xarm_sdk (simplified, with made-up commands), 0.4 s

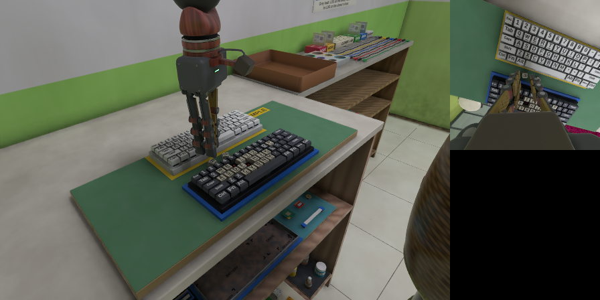R 469 376 75, 0 -1 -100, 52 -85 0, 22. Camera 45 595 364, 72 -43 -54, -53 -85 -3
arm.set_servo_cartesian([469.0, 376.5, 74.9, 179.7, 0.4, 31.5])
arm.set_gripper_position(142)

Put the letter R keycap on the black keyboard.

arm.set_servo_cartesian([470.5, 377.7, 58.9, 180.2, -0.2, 30.3])
